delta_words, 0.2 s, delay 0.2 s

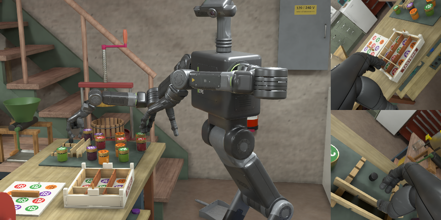R -460 647 2204, 0 100 -1, -99 0 15, 19, tips 15 30 124, 24 64 125, 7 63 125, -10 40 66, -22 39 59. L -22 448 1565, 0 100 0, 87 0 -49, 96, tips 15 12 123, 21 -106 124, 4 -106 125, -13 -107 122, -28 -104 102. Base. Camera 740, 0 23 97, 100 2 0

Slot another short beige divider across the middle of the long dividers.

R near 3 tipaway 0 close 1t500500500i500500500m500499500r500500500l500500500 L right 0
